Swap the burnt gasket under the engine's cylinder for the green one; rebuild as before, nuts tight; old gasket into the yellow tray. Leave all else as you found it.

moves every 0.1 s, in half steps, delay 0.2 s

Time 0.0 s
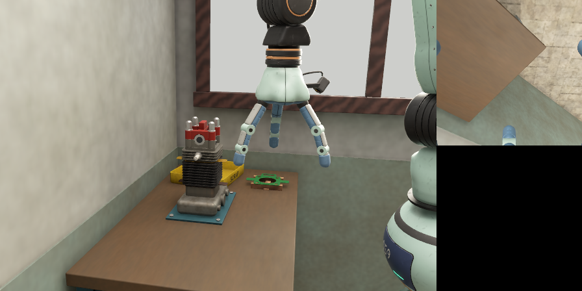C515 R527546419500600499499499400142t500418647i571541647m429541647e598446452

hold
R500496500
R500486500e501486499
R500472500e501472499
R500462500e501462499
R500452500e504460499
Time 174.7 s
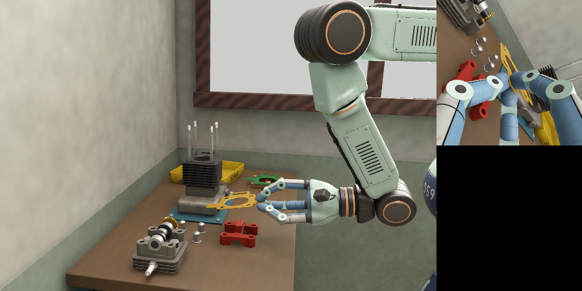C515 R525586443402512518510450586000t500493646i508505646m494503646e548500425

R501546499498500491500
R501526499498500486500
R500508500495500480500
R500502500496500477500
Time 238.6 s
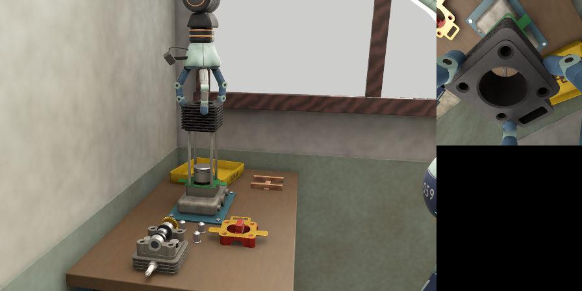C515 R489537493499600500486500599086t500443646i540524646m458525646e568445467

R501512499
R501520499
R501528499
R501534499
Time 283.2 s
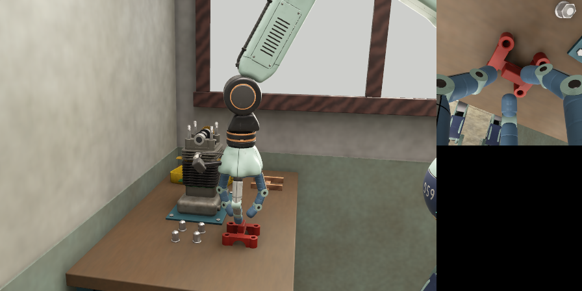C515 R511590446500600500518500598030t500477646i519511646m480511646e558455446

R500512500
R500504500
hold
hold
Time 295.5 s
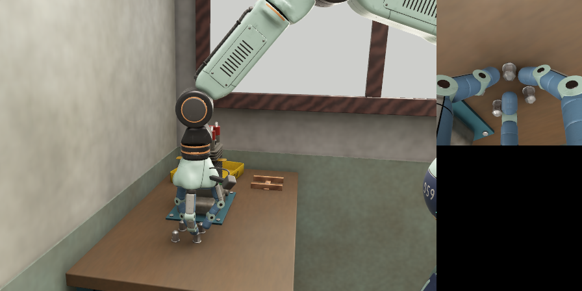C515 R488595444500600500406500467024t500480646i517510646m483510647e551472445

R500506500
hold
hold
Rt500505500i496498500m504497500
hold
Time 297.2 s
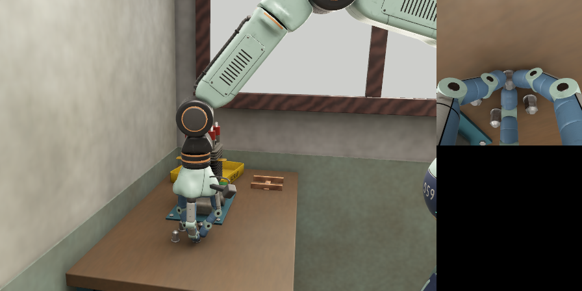C515 R488597444500600500406500466009t500488646i511506646m489506646e550473445

R500476500t500507497
R500468500
R500466500
R500476500
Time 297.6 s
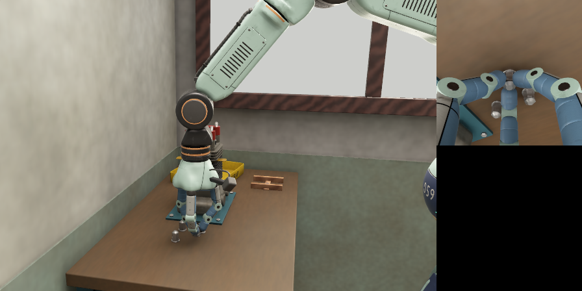C515 R488592444500600500406500466009t500488646i511506645m489506646e551470445

hold
hold
hold
R500470500
R500440500
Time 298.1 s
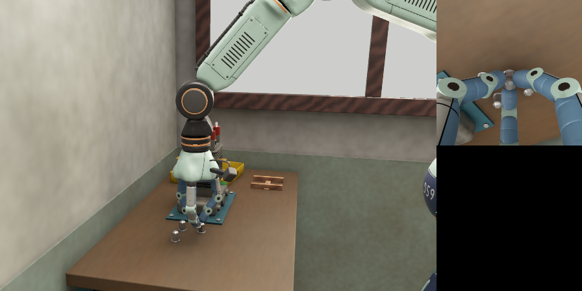C515 R488589444500600500406500466009t500488646i511506645m489506646e552468445

R500416500
R500408500501500499500
R497402500501494499500
R499404501499480499500t500509496i490495495m510493494
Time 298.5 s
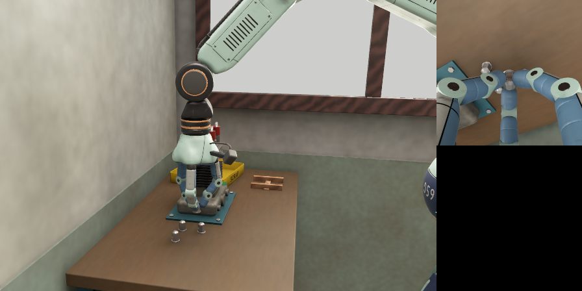C515 R488575444500600500406500466009t500488646i511506645m489506646e557457445

R500402503499446499500t500510495i489494494m511492493
R501406504500414497500t500511495i488494494m513492493
R502410514500402497500
R504414529499398499500
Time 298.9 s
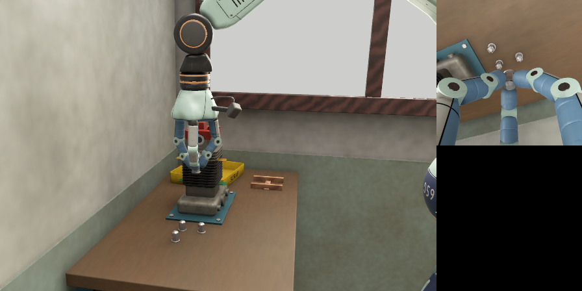C515 R488553445500600500420500440009t500488646i511506645m489506646e564446446

R507428550499398499500i488493493m513491492
R510446569499398499500
R514470582499398499500
R515488586500400500500
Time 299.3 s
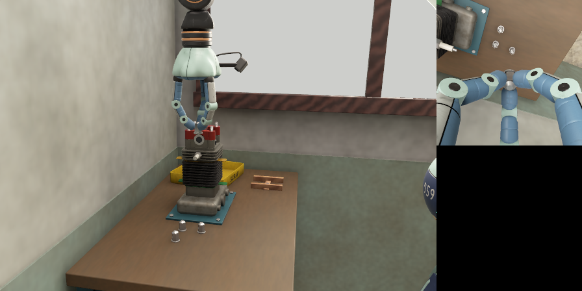C515 R489536453500600500485500401009t500488646i511507646m490506647e570439450

R516498590500400500500
R515504586499404499500
R513516574499416499500
R508526554500438500500
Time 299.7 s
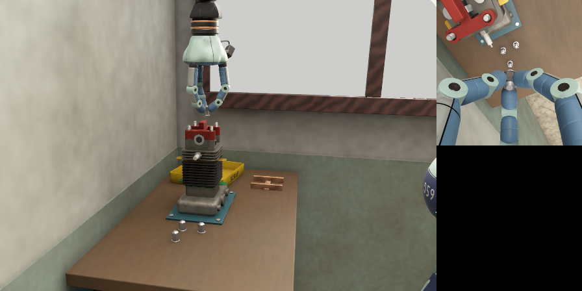C515 R493533472500600500557500418009t500488646i511507646m489506647e572438459

R505530533503466500500
R503528516503488500500
R503518506500498500500t500507496i492495496m509494494
hold
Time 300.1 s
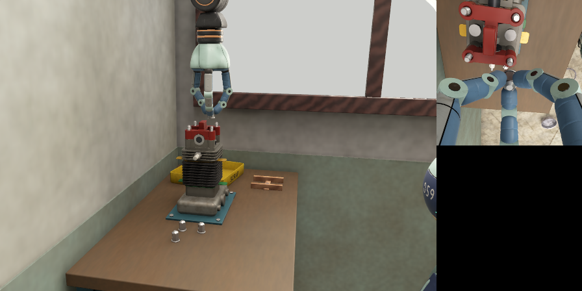C515 R495539483500600500584500445008t500488646i511507646m489506647e571440462

hold
Rm509494495
hold
R499504499
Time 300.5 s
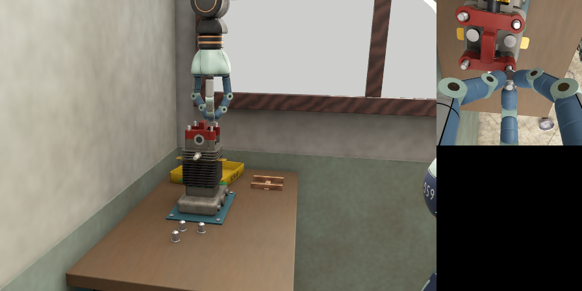C515 R495540483500600500584500446009t500488646i511506646m489506646e571441463

R499508499
R500510500
R500510500
R500508500
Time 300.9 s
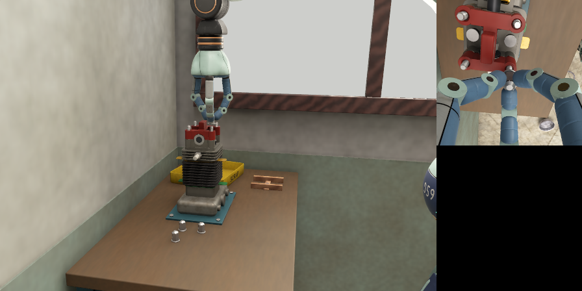C515 R495541483500600500584500446009t500488646i511506646m489506646e570441463

R500508500
R500508500
R500510500
hold
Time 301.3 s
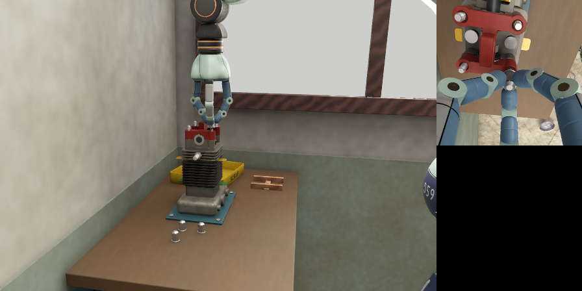C515 R495543483500600500584500445009t500488646i511506646m489506646e569442463

hold
hold
R499500499501520501500
R500500500501544501500
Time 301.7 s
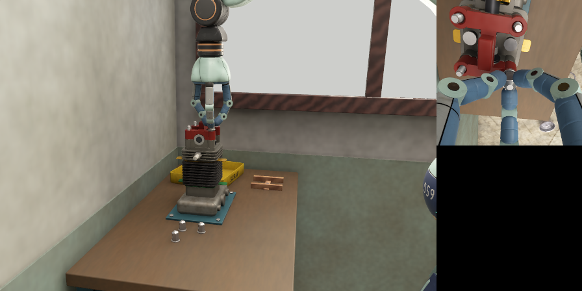C515 R495544483500600500584500445009t500488646i511507646m489506646e569442463

R500500500500574500500t500509496i489494494m510492494
R499502499500598500500t500508497i490495495m509493495
R499502499501610501500t500509496i489494494m510492494
R500502500501612501500t500510495i487494493m511491493
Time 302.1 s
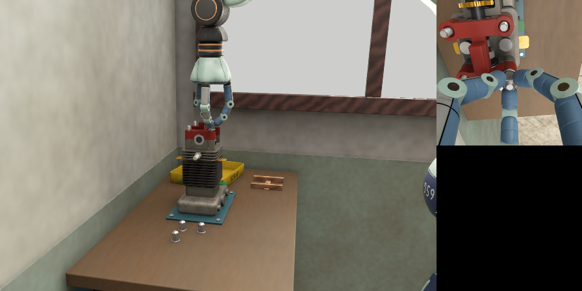C515 R495545483500600500553500415009t500488646i512506646m490506646e569442463

R500502500500614500500t500511494
R499502499500614500500
R499502499501612501500m512492493
R499502499501614501500
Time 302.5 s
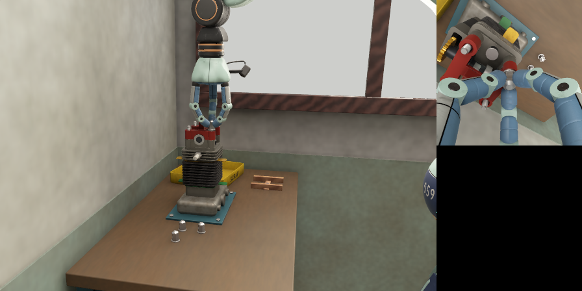C515 R495545483500600500471500404008t500488646i511506646m490505646e569442463

R499502499500614500500
R499502499500612500500
R499502499500612500500
R499502499501614501500
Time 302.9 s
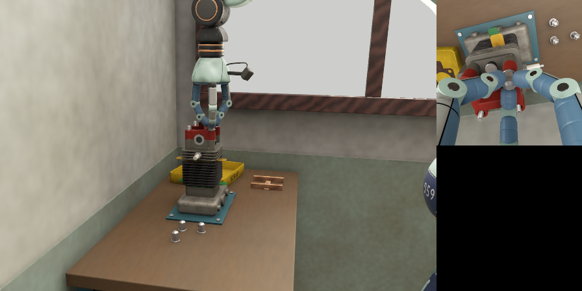C515 R495545483500600500409500459008t500488646i511506646m489505646e569442463

R499502499501612501500
R499502499500614500500
R499502499500612500500
R499502499501614501500
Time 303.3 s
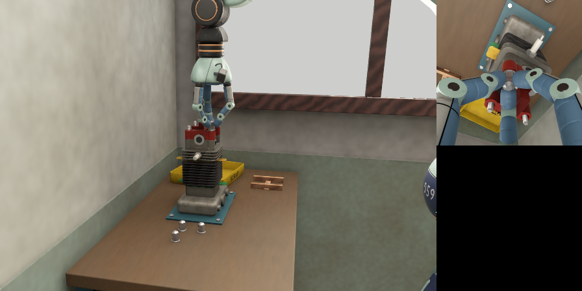C515 R495545483500600500410500543008t500488646i510506646m489505647e569442463

R499502499501614501500
R499502499501612501500i489492493m513492492
R497502500501614501500
R499502499501614501500
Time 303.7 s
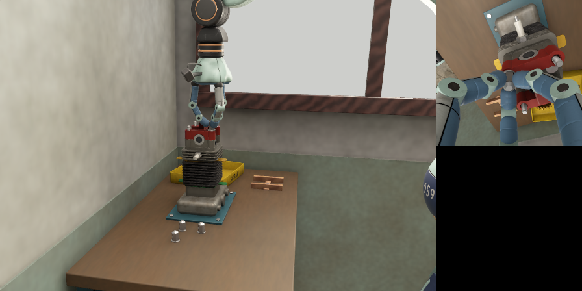C515 R495545483500600500475500597008t500488646i510507646m489506647e569442463

R499502499500614500500
R499502499500612500500
R499502501501614501500
R500502500501612501500
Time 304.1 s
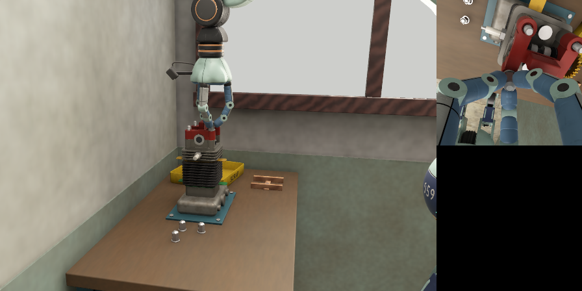C515 R495545483500600500557500582008t500488646i511507646m489506646e569442463

R499502499501614501500
R499502499501606501500
R499500499500564500500
R499500499500520500500
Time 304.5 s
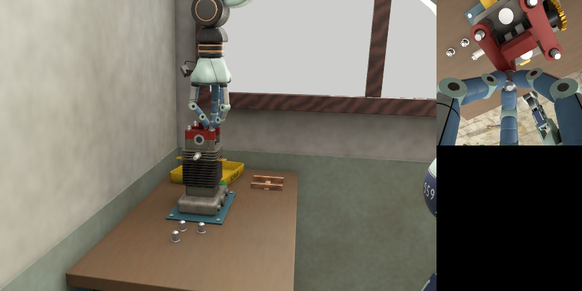C515 R495545483500600500600500510008t500488646i511506646m490506646e569442463

hold
R500502500500500500500
Rt500508497i490494495m509494495
Rt500503499i497498499m503498499
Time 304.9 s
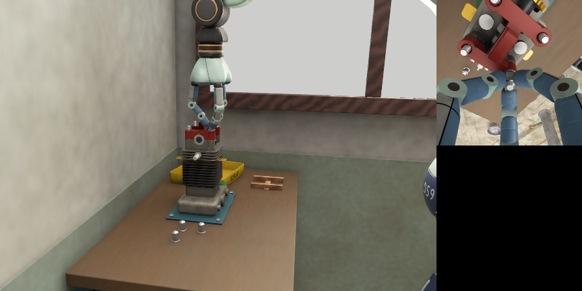C515 R495545483500600500600500491010t500488646i512506646m489506647e569442463

Rt500499500i501501500m499501500
Rt500497500i503502500m497502500
Rt500496500i503502500
Ri502501500m498501500
Rm498501500
Rt500499500m498501500
R500498500500498500500t500499500
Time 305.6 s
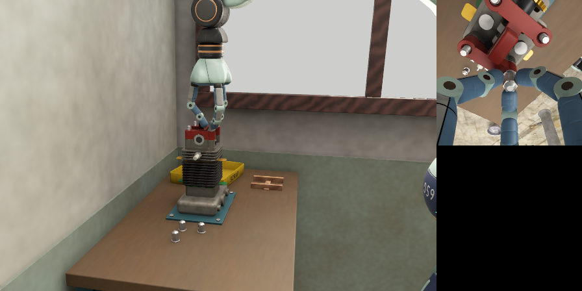C515 R495545483500600500600500491017t500484646i515508646m486508646e569442463

R500496500500486500500t500499500i501501500
R500494500500466500500t500499500m499500500
R500490500500434500500
R499486501499404499500
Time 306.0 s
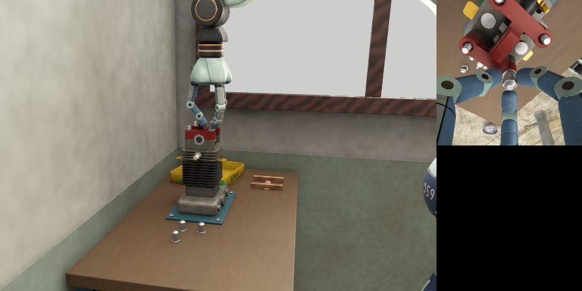C515 R495544483500600500600500504019t500483646i515509646m485509646e569442463

R499490501499390499500
R500498500499388499500
R501500499500390500500
R500500500500388500500
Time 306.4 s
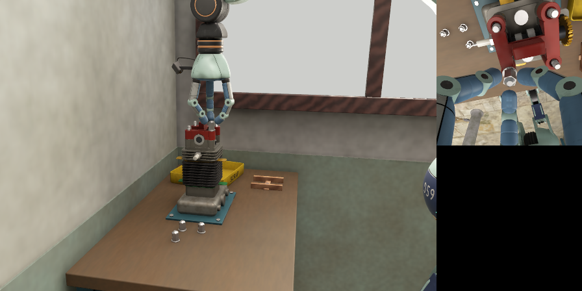C515 R495543483500600500568500573020t500482646i515509646m485509646e570441463

R500500500499390499500
R500500500499388499500
R500500500499388499500
R500500500499388499500
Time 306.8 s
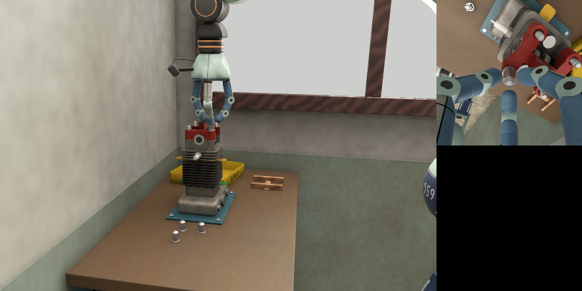C515 R495543483500600500491500600020t500482646i516509646m485509646e570441463

R500500500499388499500
R500500500499388499500
R500500500499388499500
R500500500499386499500
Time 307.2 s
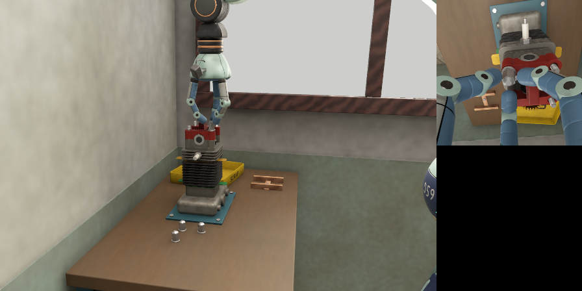C515 R495543483500600500419500559020t500482646i516509646m485509646e570441463

R500500500497386500500
R500500500497386500500
R500500500500388500500
R500500500500390500500
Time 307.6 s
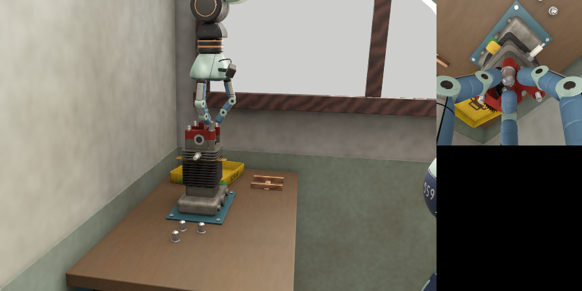C515 R495543483500600500403500477020t500482646i516509646m485509646e570441463

R500500500499388499500
R500500500499390499500
R500504500500386500500
R500506500500388500500
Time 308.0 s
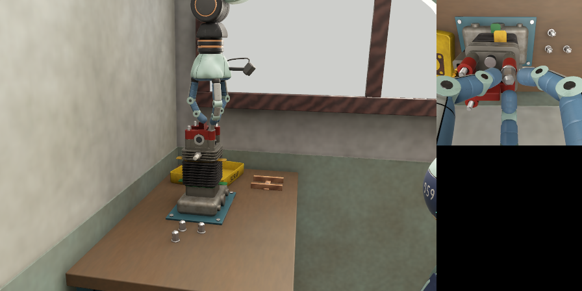C515 R495543483500600500453500412020t500482646i516509646m485509646e570441463

R500510500499390499500
R500512500499396499500
R500508500500434500500
R500502500500476500500
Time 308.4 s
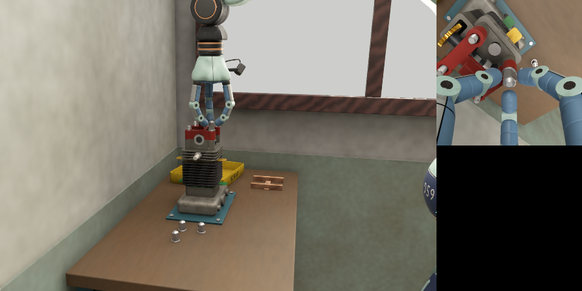C515 R495545483500600500532500405020t500482646i516509646m485509646e569442463

hold
hold
Rt500505500i496498500m504498500
hold
Ri496498500m504498500
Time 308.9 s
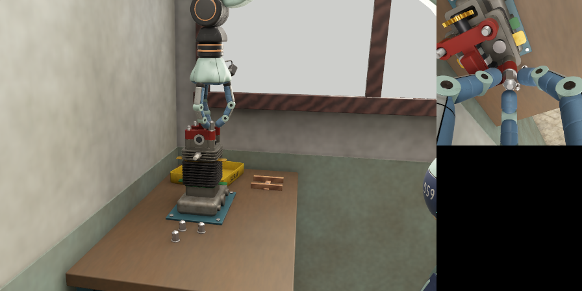C515 R495545483500600500542500409019t500483646i515509646m485509646e569442463

Rt500505500i496497500m504497500
Rt500499500i500499500m504497500
Rt500499500m502499500
Rt500505497i493496496m506497496
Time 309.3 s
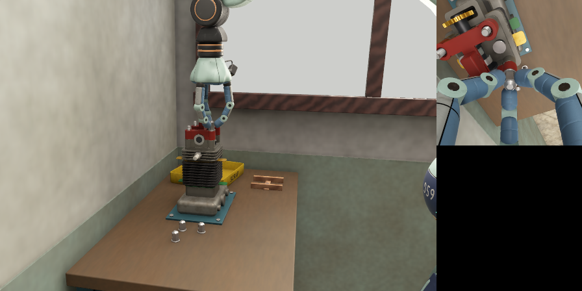C515 R495545483500600500542500409012t500486647i513507647m489506647e569442463

Rt500510495i488493493m511494493
R500500500500502500500t500511495i487493493m511494493
R500500500500518500500
R500500500501540501500t500509496
R500500500501572501500
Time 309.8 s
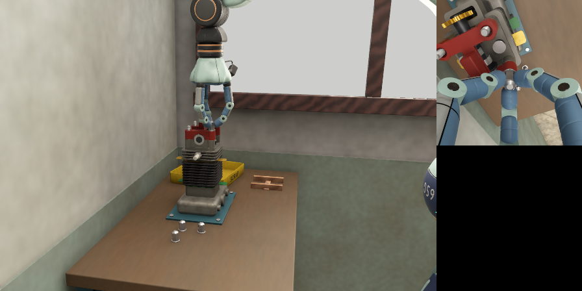C515 R495545483500600500537500407009t500488646i512507646m490506646e569442463

R500500500500596500500
R500500500500606500500t500510495i487492493m512493493
R500500500501612501500t500512494i485492491m514492491
R501500499501612501500t500513493i484491490m515491490
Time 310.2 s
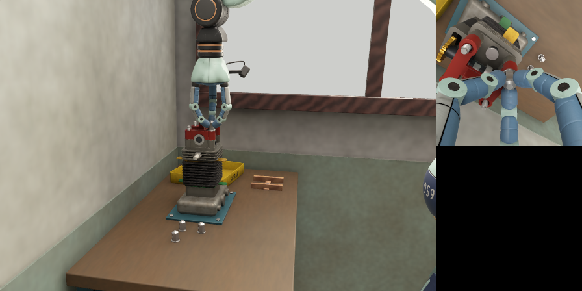C515 R495545483500600500472500404009t500488646i511507646m490506646e569442463

R500500497500612500500
R499500499500612500500
R499498499501610501500i485491491
R499498499501610501500
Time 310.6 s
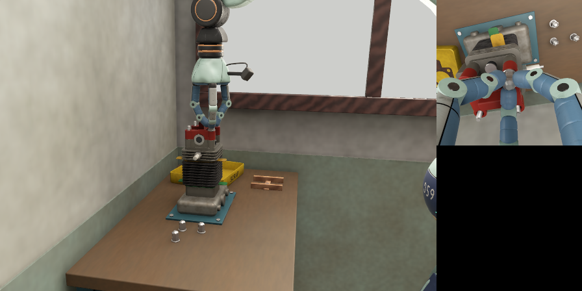C515 R495545483500600500409500458008t500488646i511506646m490505646e569442463

R499500499500612500500
R499500499500612500500
R499500499501612501500
R499498499501610501500
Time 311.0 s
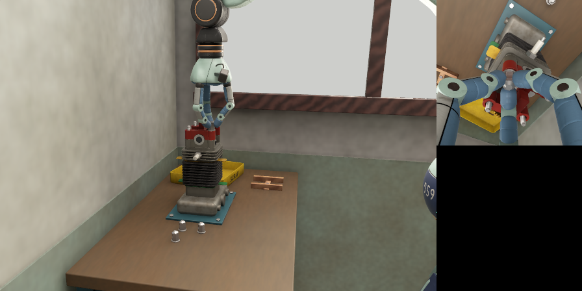C515 R495545483500600500408500540008t500488646i511506646m490505646e569442463

R497498497501610501500
R497500497501612501500
R499500499501610501500m516493490
R497498500501608501500
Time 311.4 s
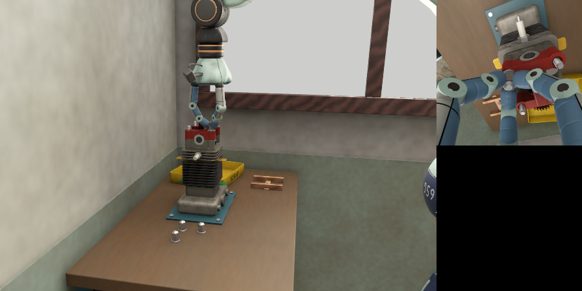C515 R495545483500600500470500595008t500488646i510507646m490505646e569442463

R497498500501612501500
R497500500501610501500
R497500500501610501500
R497498500501612501500
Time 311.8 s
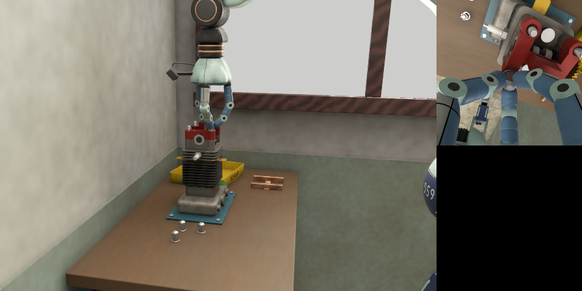C515 R495545483500600500550500587008t500488646i510507646m490506646e569442463

R497498500501610501500
R497500500501610501500
R499500501501602501500
R499498501500564500500
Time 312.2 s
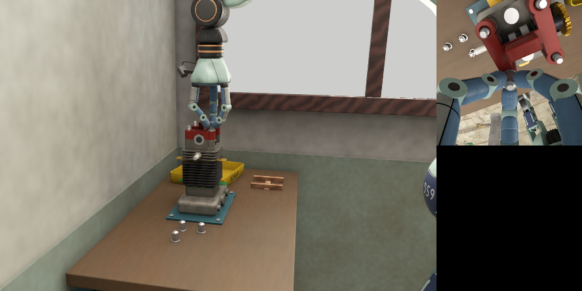C515 R495545483500600500598500520008t500489646i511507646m490506646e569442463

R500498500500524500500
Rt499510495i487491492m513492492
Rt499509496i488492493m511493494
Rt499508496i489493493m511494494
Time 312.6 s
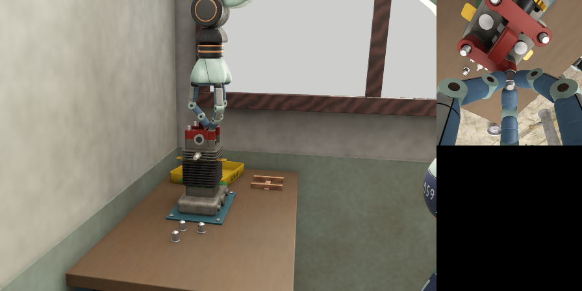C515 R495545483500600500600500491008t500488646i511507646m490506646e569442463

Rt499509496i489493494
Rt500505498i494496497m506497497
Rt500501500i499500500m501500500
Rt500498500i502501500m498501500
Rt500496500i503502500m497502500
Rt500496499i503501499
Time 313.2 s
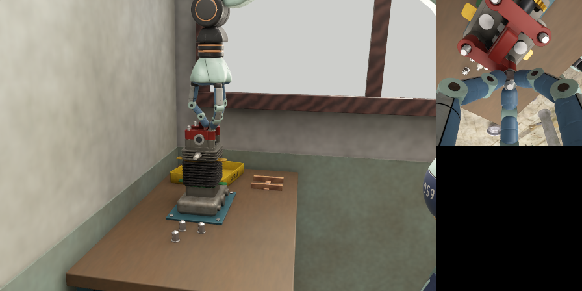C515 R495545483500600500600500491011t500487647i512508647m489507647e569442463

hold
Rm498501500
Rt500499500m498501500
R500500500500492500500t500499501
R500498500500480500500
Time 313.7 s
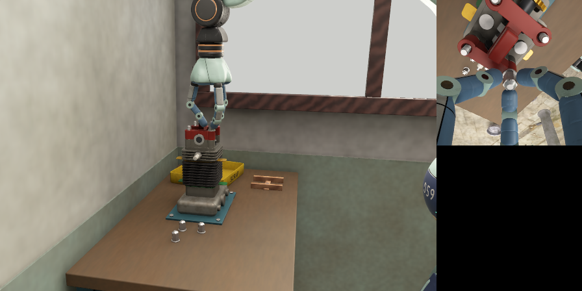C515 R495545483500600500600500491018t500483646i515509646m486508647e569442463

R500492500500452500500
R500488500499416499500
R500490500499396499500
R499496501499392499500
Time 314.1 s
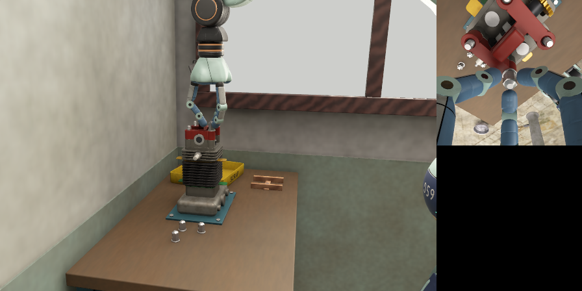C515 R495544483500600500598500520020t500482647i515509646m485509647e570442463

R500498500500390500500
R500500500500388500500
R500500500499386499500
R500500500499388499500
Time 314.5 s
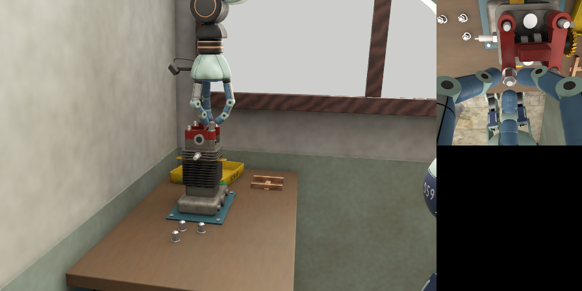C515 R495543483500600501552500586020t500482647i515509646m485509647e570441463

R500500500499388499500
R500500500499390499500
R500500500499388499500
R500500500499386499500
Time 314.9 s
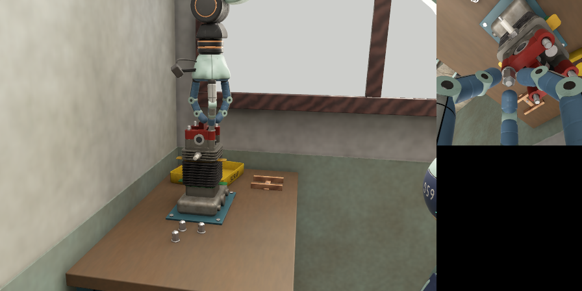C515 R495543483500600501470500595020t500482647i515509646m485509647e570441463

R500500500499388499500
R500500500499390499500
R500500500499388499500
R500500500499388499500
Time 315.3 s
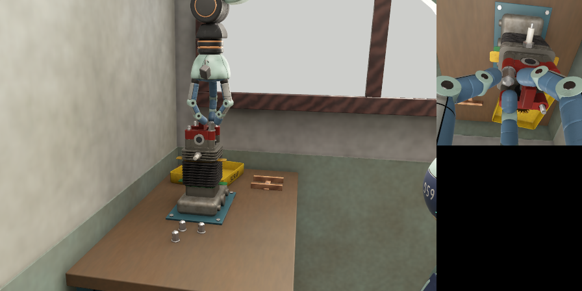C515 R495543483500600501413500549020t500482647i515509646m485509647e570441463

R500500500499386499500
R500500500497390500500
R500500500497390500500
R500500500500388500500
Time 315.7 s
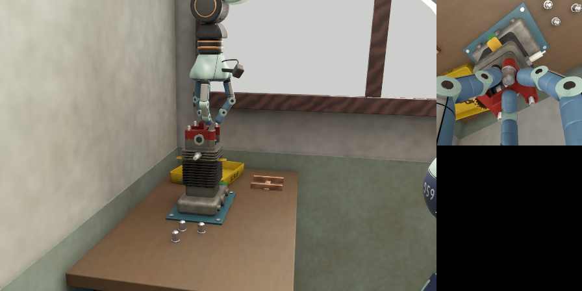C515 R495543483500600500410500457020t500482647i515509646m485509647e570442463

R500502500500388500500
R500504500499388499500
R500508500499388499500
R500510500500388500500
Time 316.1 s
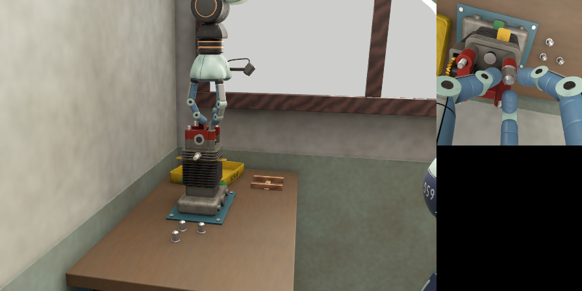C515 R495543483500600500473500404020t500482647i515509646m485509647e570442463

R500508500500416500500
R500504500500458500500
hold
hold
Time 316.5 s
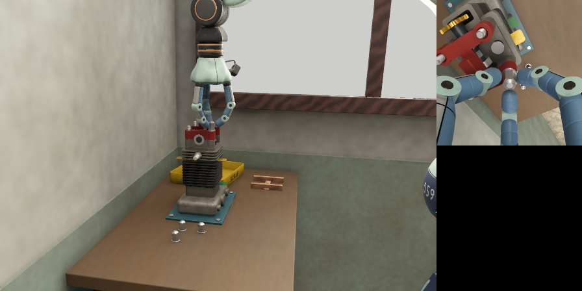C515 R495545483500600500541500409020t500482647i515509646m485509647e569442463

Rt500506500i497498501m504497500
hold
Rt500506500i496498500m504497500
Rt500501500i495497500m505497500
